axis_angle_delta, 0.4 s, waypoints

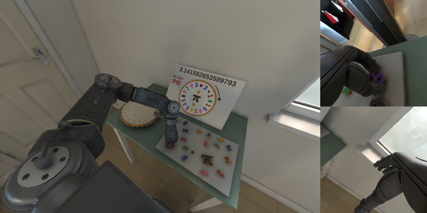R 522 -318 328, 0 0 -100, 100 0 0, 81, tips 13 -10 103, 18 89 104, 3 90 105, -11 90 102, -24 88 86. L 391 182 24, 1 0 -100, 83 56 1, 29, tips 12 -17 105, 20 -59 106, 5 -59 105, -8 -34 50, -18 -34 46. Base. Camera 121 46 581, 59 41 -69, 57 -82 0

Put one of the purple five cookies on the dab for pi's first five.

right position: 0.0 0.0 0.0
left position: 0.0 0.0 2.0; rotation: 0.03 0.06 1.00 0.5; gripper: 4.1; thumb: 0.0 0.4 0.0; index: 0.0 -0.7 0.0; middle: 0.0 -0.7 0.0; ring: 0.0 0.0 0.3; little: 0.0 0.1 0.2
base: 0.0 0.0 0.0
